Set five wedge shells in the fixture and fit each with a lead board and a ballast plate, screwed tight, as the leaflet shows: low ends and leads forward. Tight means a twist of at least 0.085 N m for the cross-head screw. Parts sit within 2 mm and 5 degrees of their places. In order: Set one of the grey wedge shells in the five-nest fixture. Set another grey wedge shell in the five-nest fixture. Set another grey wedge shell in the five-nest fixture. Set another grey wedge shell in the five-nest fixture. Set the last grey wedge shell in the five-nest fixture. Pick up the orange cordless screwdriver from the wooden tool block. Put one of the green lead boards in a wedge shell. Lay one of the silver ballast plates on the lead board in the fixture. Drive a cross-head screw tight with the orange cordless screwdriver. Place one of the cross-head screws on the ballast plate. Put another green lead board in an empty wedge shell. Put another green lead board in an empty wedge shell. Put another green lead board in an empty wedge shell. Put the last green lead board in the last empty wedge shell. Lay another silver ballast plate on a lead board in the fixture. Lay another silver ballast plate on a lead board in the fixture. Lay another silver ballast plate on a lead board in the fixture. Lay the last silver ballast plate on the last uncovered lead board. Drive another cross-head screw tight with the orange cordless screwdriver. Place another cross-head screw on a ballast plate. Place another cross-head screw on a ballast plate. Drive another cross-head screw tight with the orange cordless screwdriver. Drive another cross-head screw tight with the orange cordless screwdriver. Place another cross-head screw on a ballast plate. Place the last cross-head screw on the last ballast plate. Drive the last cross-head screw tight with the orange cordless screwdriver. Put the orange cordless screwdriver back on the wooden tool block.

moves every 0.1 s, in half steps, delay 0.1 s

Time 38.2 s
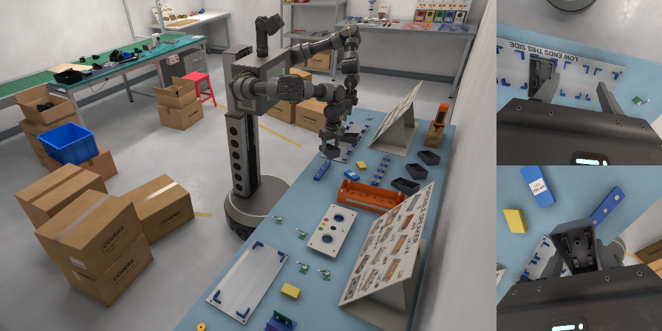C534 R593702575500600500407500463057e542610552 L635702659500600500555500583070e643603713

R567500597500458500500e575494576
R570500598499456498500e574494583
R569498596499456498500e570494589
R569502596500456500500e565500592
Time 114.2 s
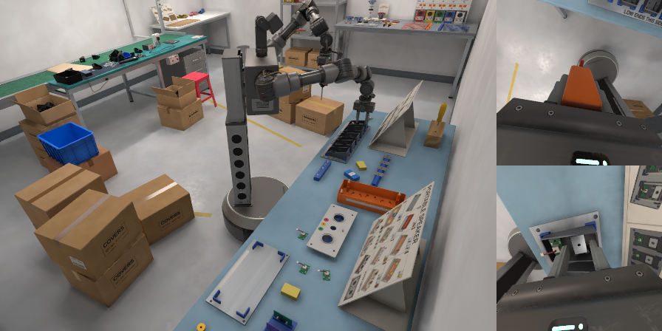C534 R660714666500600499584500446039e612623632 L609659712500600499445499416042e591574771

R463428453
R443462426
R429488407
R426496400
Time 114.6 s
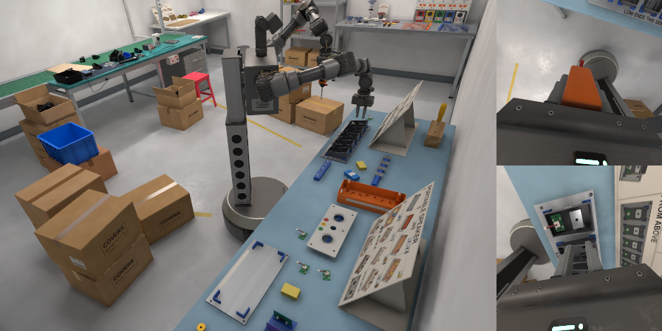C534 R652702656500600500584500446023e611612618 L609659712500600499446499416042e591574771

R425500402
R425500404e470482387
R423500404
R425500404
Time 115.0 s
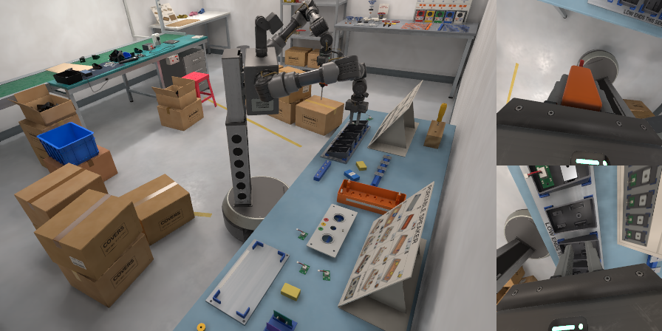C534 R638702638500600500584500446023e607608594 L609659712500600499445499416042e591574771

R425502402
R427500404
R427500404
R427500406
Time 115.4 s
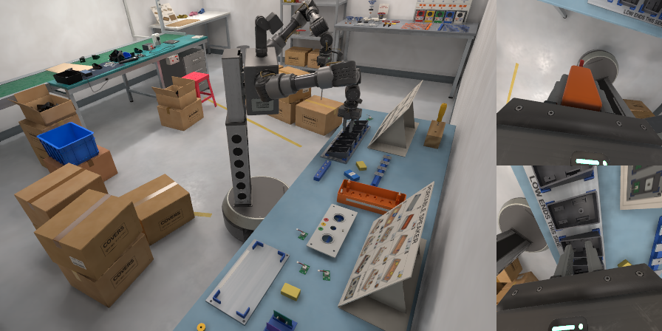C534 R624702619500600500584500446023e598607573 L609659711500600499445499416042e591574771

R425500404e427500406
R425500404
R427498404
R427498404
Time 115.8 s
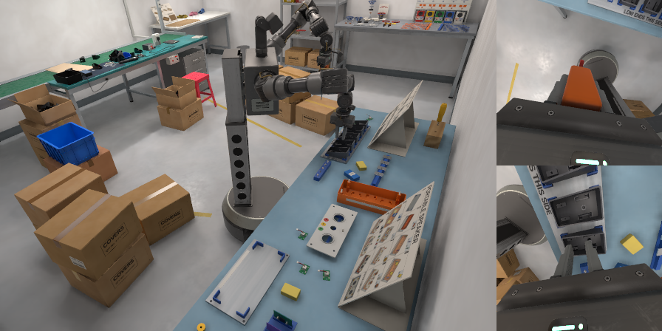C534 R610702601500600500584500446023e584607555 L609659712500600499445499416042e591575771

R425500404
R429506409
R441526424e418532444
R457548444
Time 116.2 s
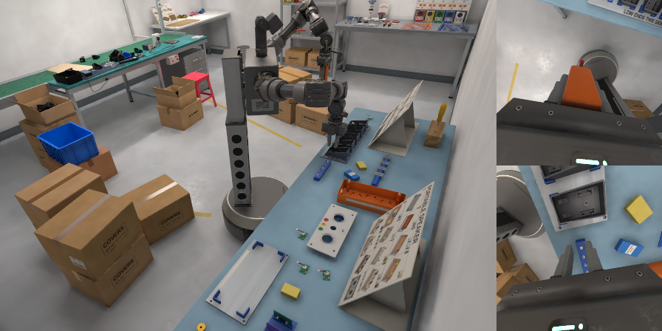C534 R596703583500600501584500446023e565612538 L609659712500600499445499416042e591575771

R478556469
R492550487
R498532498
hold
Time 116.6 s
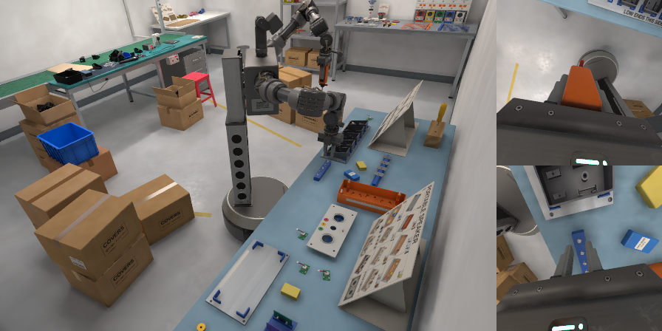C534 R592713577500600500584501446023e558619533 L609659712500600499446500416042e591575771

hold
hold
R500514500
R500530500
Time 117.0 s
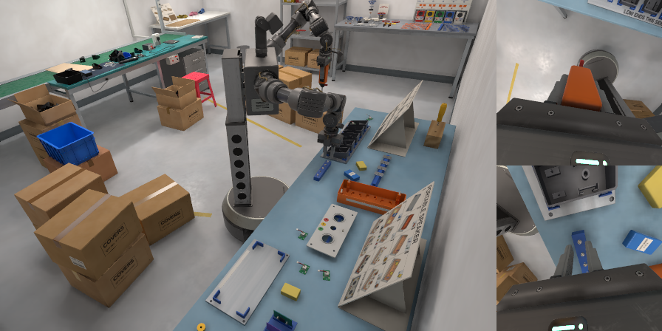C534 R592713577500600500584500446023e559620533 L608659712500600499445500416042e591575771

R498534500e506528499
R498526500e499526494
R498516500
R500508500500500498476
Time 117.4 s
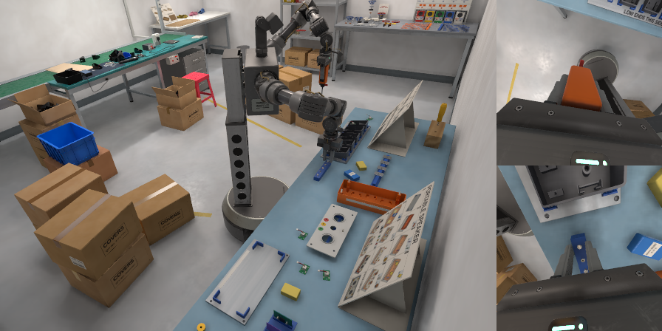C534 R592719577500600500584500446023e560624533 L609659712500600499445500416042e591575771

hold
R500500502
hold
hold
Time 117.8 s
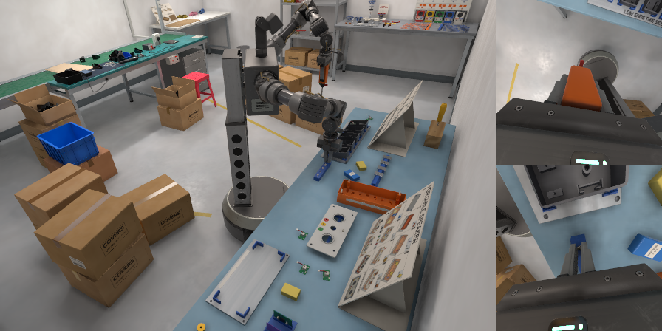C534 R592720577500600500584500446008e560625533 L609659712500600499445500416042e591575771

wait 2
R500482500
R500462500
R500432502
R505418509
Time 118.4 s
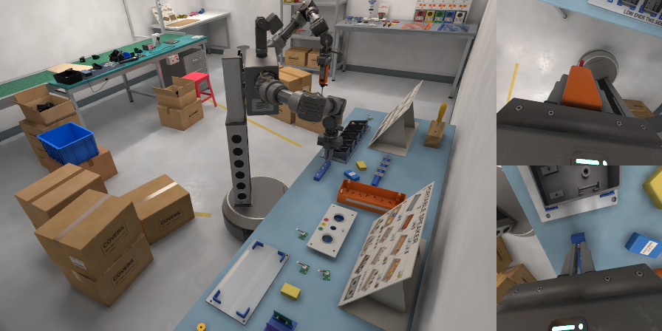C534 R592715577500600500584500446008e559623533 L609659712500600499445500416042e591575771

R526424535
R547446562
R566472585e602450571
R573490594
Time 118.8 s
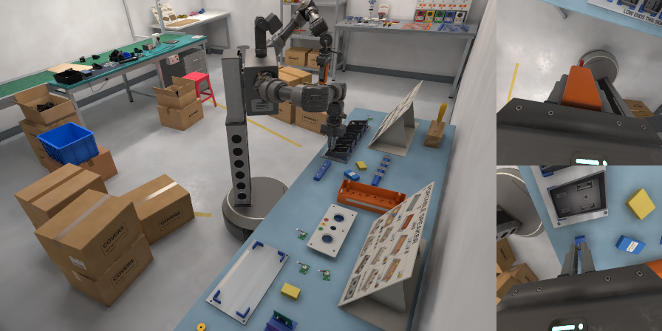C534 R597703585500600500584500446008e563616536 L608659711500600500446500416042e591575771

R573500598
R571502595
R571500595
R573498594
